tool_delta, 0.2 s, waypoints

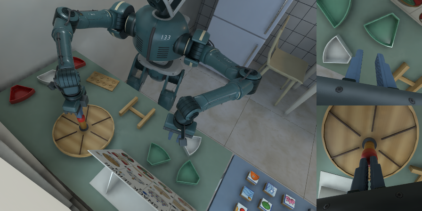R -228 702 448, 0 100 -1, 8 1 100, 6. L 164 690 361, -1 100 0, -96 -1 29, 24. Base. Camera 870, 11 79 60, 99 -14 0

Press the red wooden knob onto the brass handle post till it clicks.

R500500500500500500494 B500500500
